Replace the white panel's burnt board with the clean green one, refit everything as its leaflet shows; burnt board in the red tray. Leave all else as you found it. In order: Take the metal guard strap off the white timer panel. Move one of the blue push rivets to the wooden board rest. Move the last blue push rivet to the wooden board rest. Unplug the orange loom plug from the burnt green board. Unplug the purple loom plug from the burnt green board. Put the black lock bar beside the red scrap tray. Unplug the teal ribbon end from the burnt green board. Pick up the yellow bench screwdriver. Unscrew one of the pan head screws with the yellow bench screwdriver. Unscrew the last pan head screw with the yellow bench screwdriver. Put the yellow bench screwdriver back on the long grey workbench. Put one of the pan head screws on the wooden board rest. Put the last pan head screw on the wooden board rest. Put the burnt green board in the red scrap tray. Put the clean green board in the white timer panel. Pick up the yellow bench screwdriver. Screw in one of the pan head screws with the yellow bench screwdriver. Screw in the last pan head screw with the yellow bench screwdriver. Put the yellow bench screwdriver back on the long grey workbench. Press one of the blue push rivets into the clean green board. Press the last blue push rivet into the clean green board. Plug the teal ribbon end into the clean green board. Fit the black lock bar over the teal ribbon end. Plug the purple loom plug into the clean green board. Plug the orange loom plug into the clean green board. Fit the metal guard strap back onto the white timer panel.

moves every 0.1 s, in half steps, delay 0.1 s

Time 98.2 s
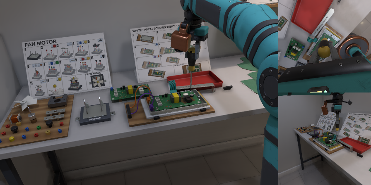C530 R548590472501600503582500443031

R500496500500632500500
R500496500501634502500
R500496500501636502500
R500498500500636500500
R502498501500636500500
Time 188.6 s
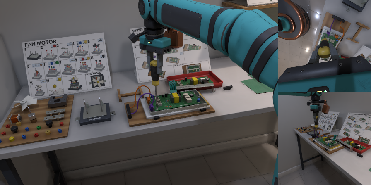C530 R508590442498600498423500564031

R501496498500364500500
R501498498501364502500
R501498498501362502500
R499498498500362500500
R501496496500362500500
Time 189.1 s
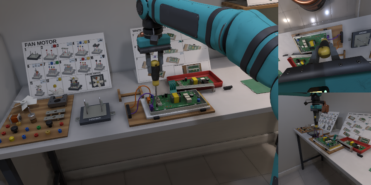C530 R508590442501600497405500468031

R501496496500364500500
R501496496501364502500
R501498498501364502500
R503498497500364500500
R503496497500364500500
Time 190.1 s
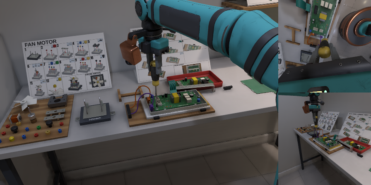C530 R508589442502600502571500430031

R503504497500400500500
R503512497
R501514498500516500500
R499508498500576500500
R499504498500616500500
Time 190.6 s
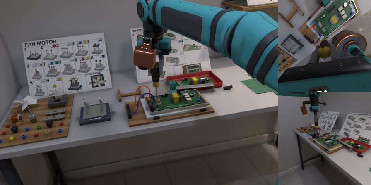C530 R508591442501600503594500467031

R499502498500634500500
R499502498500638500500
R499502498500638500500
R500502500501638502500
R502502499501638502500
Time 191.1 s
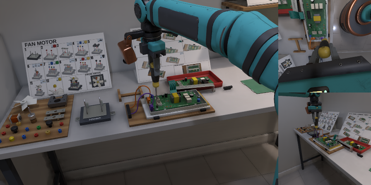C530 R508591442503600501526500404031

R502502499501640502500
R501502498500640500500
R501502498500638500500
R501502498500638500500
R502502499500638500500
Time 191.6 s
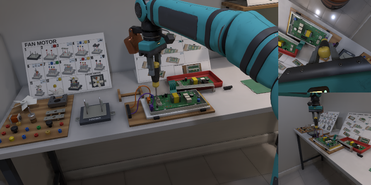C530 R508591442502600498432500427031

R502502499500640500500
R502502499500640500500
R501502498500638500500
R501502498502638499500
R501502498500638500500
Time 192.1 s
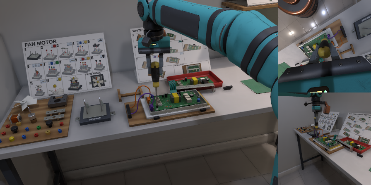C530 R509591442499600497402500520031

R501502498500638500500
R501502498500638500500
R501502498500638500500
R501502498500640500500
R501502498500640500500
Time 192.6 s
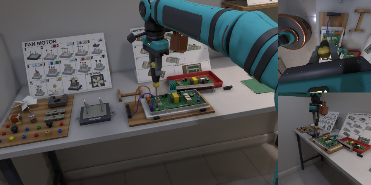C530 R509591442497600499466500594031

R501502496500638500500
R501502496500610500500
R501502498500566500500
R501502498500528500500
hold
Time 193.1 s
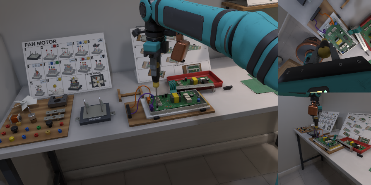C530 R509591442497600501542500591031

hold
hold
R499494498
R502486499500494500500
R502486499500456500500
R502488499500412500500
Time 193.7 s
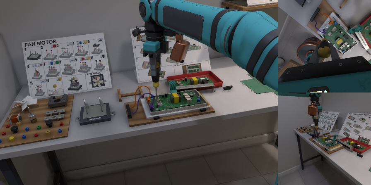C530 R509591442498600501543500590031

R501494498500378500500
R500496500500366500500
R499496498502364501500
R499496498502364501500
R501496498502364501500
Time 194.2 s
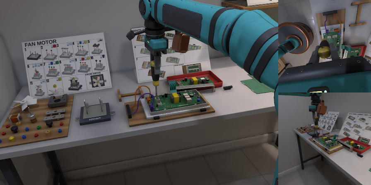C530 R509590442498600499464500593031

R501496498500364500500
R501496498500364500500
R499496498500364500500
R499498498500364500500
R499498498500364500500
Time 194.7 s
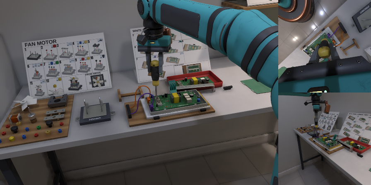C530 R508590442500600497402500519031

R501498498501362502500
R501496496501362502500
R501496496501362502500
R501496496500364500500
R503498497500364500500
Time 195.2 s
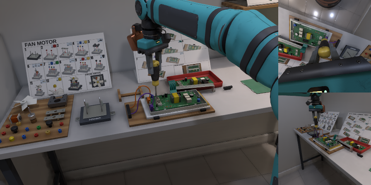C530 R508590442502600498433500426031

R503498497500364500500
R503496497500364500500
R503496495500364500500
R503496497500362500500
R503496497500362500500
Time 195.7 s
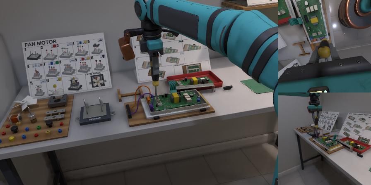C530 R508590442503600501527500404031

R503496497500362500500
R503498497500366500500
R503504497500400500500
R504512499500448500500
R502514499500516500500
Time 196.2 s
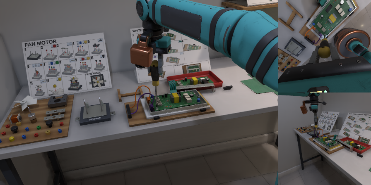C530 R508590442500600503595501469031

R499508498500576500500
R499504498500616500500
R499502498500632500500
R499502498500638500500
R499502498500638500500
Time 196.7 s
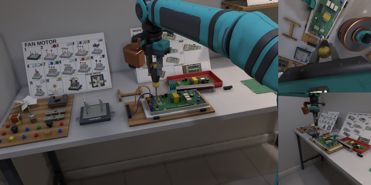C530 R508591442502600502570500429031

R499502498500638500500
R502502499501638502500
R502502499501638502500
R502502499501638502500
R501502498500638500500
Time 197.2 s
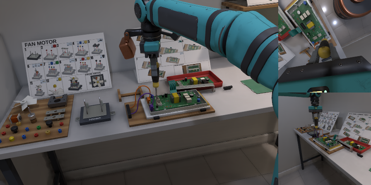C530 R508591442503600499476500403031

R501502498500640500500
R501502498500640500500
R502502499500640500500
R502502499500638500500
R501502498500638500500
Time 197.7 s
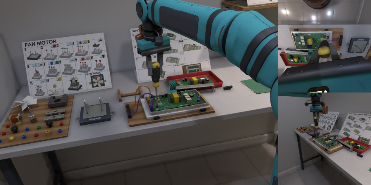C530 R508591442501600497405500470031

R501502498502638499500
R501502498502638499500
R501502498500638500500
R501502498500638500500
R501502498500638500500
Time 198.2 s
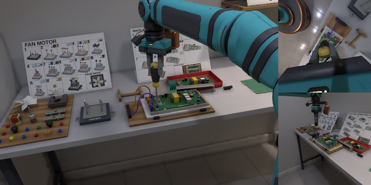C530 R509591442498600497424500565031

R501502498500638500500
R501502498500640500500
R501502498500638500500
R501502498500610500500
R501502498500566500500
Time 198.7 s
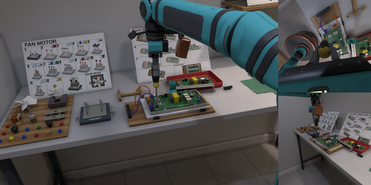C530 R509591442497600500516500599031

hold
hold
hold
hold
R501494498
R501486498502494499500
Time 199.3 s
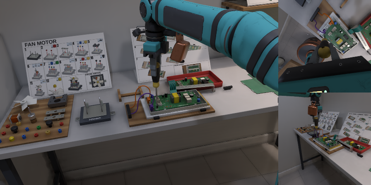C530 R509591442497600501544501590031

R501484498502456499500
R502488499502412499500
R502494499500378500500
R500498500500366500500
R499496498500364500500
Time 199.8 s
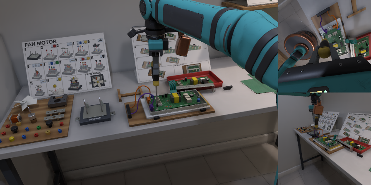C530 R509590442497600500494500600031

R499496498502364499500
R501496498502364499500
R501496498502364501500
R501496498501364502500
R501496498500364500500
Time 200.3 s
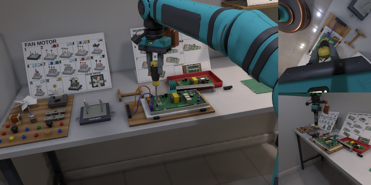C530 R508590442499600498412500547031

R499496498500364500500
R499498498500364500500
R499498498500364500500
R501498496500362500500
R501496496500362500500
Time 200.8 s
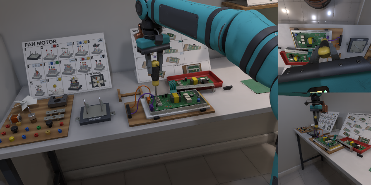C530 R508590442502600498413500450031

R503496495501362502500
R503496497501364502500
R503496497500364500500
R503496497500364500500
R503496497500364500500
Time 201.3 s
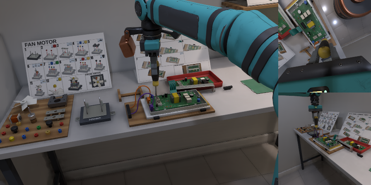C530 R508590442502600500497500400031

R503498497500364500500
R503498497500362500500
R503498497500362500500
R503498497500366500500
R503504497499400498500
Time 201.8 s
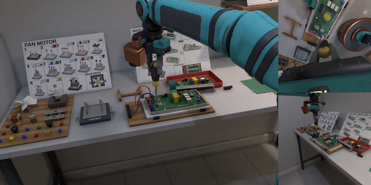C530 R508590442501600502584501446031

R501512498
R501512498499516498500
R499506498500576500500
R501504498500616500500
R500504500500632500500
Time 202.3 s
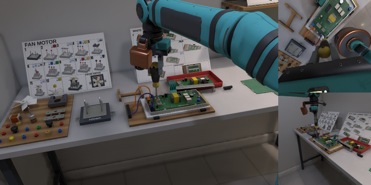C530 R508591442501600503588500452031

R500502500500638500500
R500502500500638500500
R501502498500638500500
R501502498501638502500
R501502498501638502500
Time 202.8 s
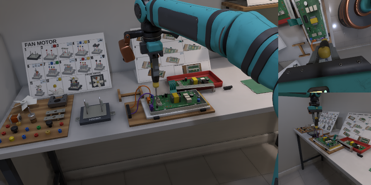C530 R508591442503600500506500400031

R502502499500640500500
R502502499500640500500
R502502499500638500500
R501502498502638499500
R501502498502638499500
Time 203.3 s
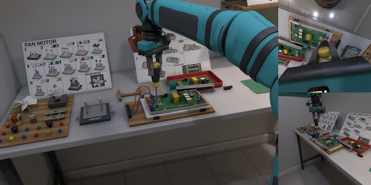C530 R508591442502600497418500443031

R501502498502638499500
R502502499500638500500
R502502499500638500500
R501502498500638500500
R501502498502638499500
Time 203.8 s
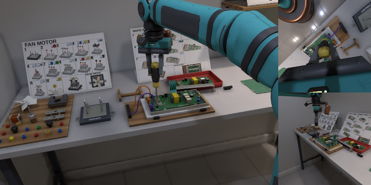C530 R509591442499600497408500540031

R501502498502638499500
R501502498500640500500
R501502498500640500500
R501502498502638499500
R501502498502638499500
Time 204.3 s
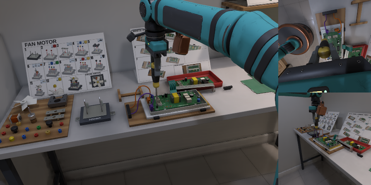C530 R509591442497600499486501599031

R501502498500610500500
R501502498500566500500
hold
hold
hold
